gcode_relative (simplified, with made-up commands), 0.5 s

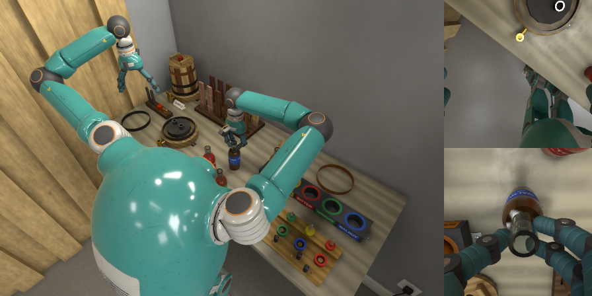R 407 15 966, 0 0 -100, 18 98 0, 15, tips 0 -14 145, 12 22 147, -12 15 146. L 306 398 1172, 0 0 -100, 42 -91 0, 126, tips 0 75 145, 12 -74 147, -12 -74 147. Base. Camera -219 -379 1726, 55 41 -72, 56 -83 -5

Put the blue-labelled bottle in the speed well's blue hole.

T1 G91 G1 X-0.7 Y-0.1 Z25.8 A0.0 B0.0 C0.0 S0.0
T1 M100 (thumb) 0.0 6.3 -2.8
T1 M100 (index) 0.0 -7.0 -2.5
T1 M100 (middle) 0.0 -3.0 -1.0
